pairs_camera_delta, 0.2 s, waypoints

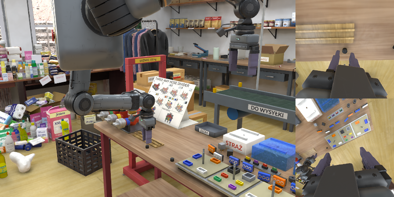R 335 -103 972, 2 97 25, 34 23 -91, 94. L -4 210 1401, 2 97 25, 41 23 -89, 32. Base. Camera 606, -2 -97 -25

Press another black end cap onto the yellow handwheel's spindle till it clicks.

R: position x=+0 y=+0 z=+0 | L: position x=+0 y=+1 z=+1 rotation rx=+0.0 ry=+0.2 rz=-0.1 | base forward=+0 left=+0 turn_left=+0.0
